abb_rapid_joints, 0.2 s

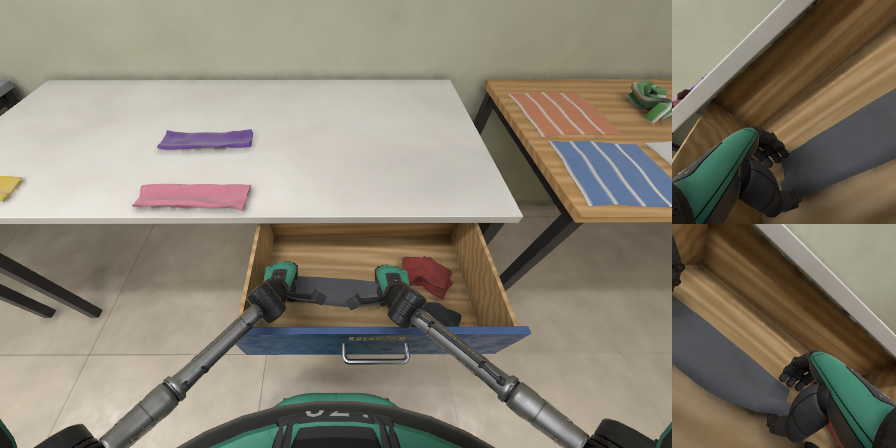R joints 6 23 -43 86 -16 -44 58, 427 -122 645, 8 0 -100, 100 0 8, 46, tips 15 16 124, 21 77 125, 4 77 126, -12 78 122, -28 80 109. L joints 5 19 -37 83 -17 -41 52, 439 122 643, 8 0 -100, -100 0 -8, 47, tips 15 -16 125, 21 -78 125, 4 -78 125, -13 -78 122, -28 -80 110. Torso joints 310. Base. Head 0 49. Camera 104 0 1358, 61 0 -79, 0 -100 0
T_ROB_R: MoveAbsJ [6.3,23.3,-42.7,85.7,-16.4,-43.8,58.3], vmax, fine, tool0;
T_ROB_R: g_MoveTo 46.5;
T_ROB_R: Set_thumb [15.1,15.8,124.3];
T_ROB_R: Set_index [21.1,77.3,125.2];
T_ROB_R: Set_middle [4.3,77.1,125.5];
T_ROB_R: Set_ring [-12.2,78.0,121.9];
T_ROB_R: Set_little [-27.7,79.7,109.5];
T_ROB_L: MoveAbsJ [4.8,18.7,-36.8,83.0,-17.1,-41.5,52.5], vmax, fine, tool0;
T_ROB_L: g_MoveTo 46.6;
T_ROB_L: Set_thumb [15.2,-16.2,124.7];
T_ROB_L: Set_index [21.2,-77.8,125.3];
T_ROB_L: Set_middle [3.9,-77.8,125.4];
T_ROB_L: Set_ring [-12.6,-77.7,121.6];
T_ROB_L: Set_little [-27.9,-79.8,109.5];
Set_torso [309.8];
Set_base [0.0,0.0,0.0];
Set_head [0.1,48.7];

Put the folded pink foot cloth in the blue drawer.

T_ROB_R: MoveAbsJ [6.9,24.1,-43.9,86.1,-15.7,-44.5,59.1], vmax, fine, tool0;
T_ROB_R: g_MoveTo 46.7;
T_ROB_R: Set_thumb [15.3,15.4,124.7];
T_ROB_R: Set_index [21.1,77.1,125.2];
T_ROB_R: Set_middle [4.0,77.9,125.9];
T_ROB_R: Set_ring [-12.4,78.1,122.3];
T_ROB_R: Set_little [-28.0,80.0,109.2];
T_ROB_L: MoveAbsJ [4.8,18.9,-36.9,83.5,-16.4,-42.1,52.0], vmax, fine, tool0;
T_ROB_L: g_MoveTo 47.0;
T_ROB_L: Set_thumb [15.1,-16.3,124.8];
T_ROB_L: Set_index [20.4,-77.9,125.2];
T_ROB_L: Set_middle [3.8,-77.7,125.5];
T_ROB_L: Set_ring [-12.5,-77.9,121.6];
Set_base [0.0,-0.2,0.0];
